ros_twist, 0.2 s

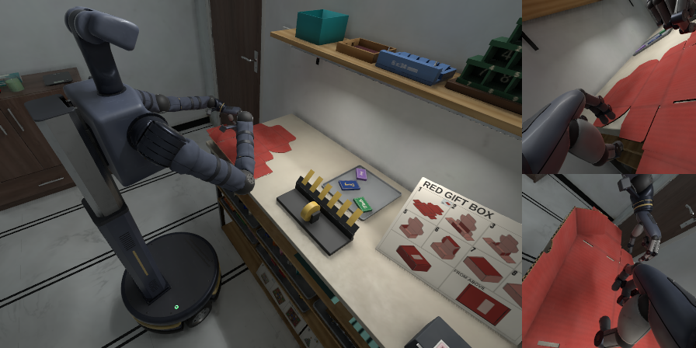R 546 -6 52, 10 -7 -99, 42 91 -2, 27, tips 16 17 106, 16 76 107, 6 43 74, -10 40 66, -21 39 60. L 705 174 20, 27 -46 -85, -42 73 -53, 36, tips 16 -21 124, 23 -72 126, 6 -72 125, -10 -40 66, -22 -39 60. Base. Camera -147 -823 807, 53 52 -67, 71 -70 2

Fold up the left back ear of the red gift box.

right_twist: {linear: {x: -0.012, y: 0.024, z: 0.006}, angular: {x: -0.06, y: -0.02, z: 0.03}}
right_gripper: {position: 0.027}
right_thumb: {thumb_x: 0.000, thumb_y: 0.000, thumb_z: 0.000}
right_index: {index_x: 0.000, index_y: 0.000, index_z: 0.000}
right_middle: {middle_x: 0.000, middle_y: 0.000, middle_z: 0.000}
right_ring: {ring_x: 0.000, ring_y: 0.000, ring_z: 0.000}
right_little: {little_x: 0.000, little_y: 0.000, little_z: 0.000}
left_twist: {linear: {x: 0.000, y: 0.000, z: 0.000}, angular: {x: 0.00, y: 0.00, z: 0.00}}
left_gripper: {position: 0.036}
left_thumb: {thumb_x: 0.000, thumb_y: 0.000, thumb_z: 0.000}
left_index: {index_x: 0.000, index_y: 0.000, index_z: 0.000}
left_middle: {middle_x: 0.000, middle_y: 0.000, middle_z: 0.000}
left_ring: {ring_x: 0.000, ring_y: 0.000, ring_z: 0.000}
left_little: {little_x: 0.000, little_y: 0.000, little_z: 0.000}
cmd_vel: {linear: {x: 0.000, y: 0.000}, angular: {z: 0.00}}
